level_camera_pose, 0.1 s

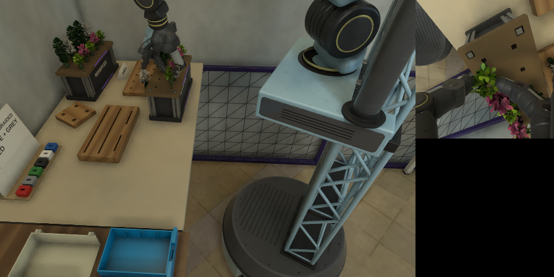R -134 509 860, 8 98 16, -80 -4 60, 26, tips 0 -26 175, 30 103 174, 0 24 178, -30 98 175. Base. Camera 1521, 0 70 71, 100 0 0
R466627465508598516420496560026t500500500i500500500m500500500r500500500 B500500500

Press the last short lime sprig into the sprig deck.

R466628464508598520420495559012t500515495i500506496m500476491
